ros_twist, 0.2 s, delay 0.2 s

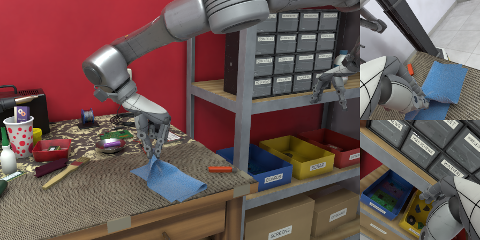R 337 17 841, 0 0 -100, 100 0 0, 104, tips 9 -10 133, 25 112 135, 7 113 135, -11 113 131. L 262 695 819, 0 0 -100, 42 91 0, 0, tips 17 -45 136, 19 -59 137, 7 -49 68, -12 -47 60. Camera -456 985 1148, 85 -43 -30, -45 -89 0

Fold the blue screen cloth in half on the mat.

right_twist: {linear: {x: 0.000, y: 0.000, z: 0.000}, angular: {x: 0.00, y: 0.00, z: 0.00}}
right_gripper: {position: 0.104}
right_thumb: {thumb_x: 0.000, thumb_y: 0.000, thumb_z: 0.000}
right_index: {index_x: 0.000, index_y: 0.000, index_z: 0.000}
right_middle: {middle_x: 0.000, middle_y: 0.000, middle_z: 0.000}
right_ring: {ring_x: 0.000, ring_y: 0.000, ring_z: 0.000}
left_twist: {linear: {x: 0.000, y: 0.000, z: 0.000}, angular: {x: 0.00, y: 0.00, z: 0.00}}
left_gripper: {position: 0.000}
left_thumb: {thumb_x: 0.000, thumb_y: 0.000, thumb_z: 0.000}
left_index: {index_x: 0.000, index_y: 0.000, index_z: 0.000}
left_middle: {middle_x: 0.000, middle_y: 0.000, middle_z: 0.000}
left_ring: {ring_x: 0.000, ring_y: 0.000, ring_z: 0.000}
